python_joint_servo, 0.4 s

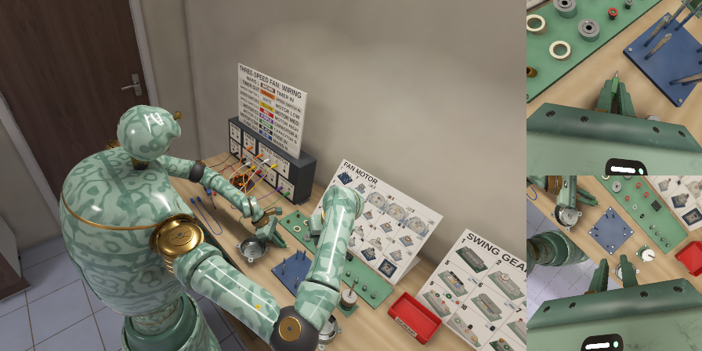R joints 101 82 -70 111 146 -117 15, 422 -382 287, 16 25 -96, 84 -54 0, 22. L joints 66 3 -87 84 52 -60 51, 485 -161 16, 38 -54 -75, -82 -58 0, 11. Torso joints 307. Base. Camera -72 -697 932, 51 61 -60, 79 -62 4
right.servo_j([1.763, 1.423, -1.224, 1.931, 2.546, -2.049, 0.256])
right.gripper.move(0.022)
left.servo_j([1.154, 0.057, -1.524, 1.475, 0.912, -1.055, 0.889])
left.gripper.move(0.011)
torso.move(0.307)
base.move(0.000, 0.000, 0.000)

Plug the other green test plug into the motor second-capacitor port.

right.servo_j([1.762, 1.422, -1.224, 1.932, 2.545, -2.049, 0.256])
left.servo_j([1.231, 0.125, -1.473, 1.646, 0.998, -1.259, 1.090])
left.gripper.move(0.000)
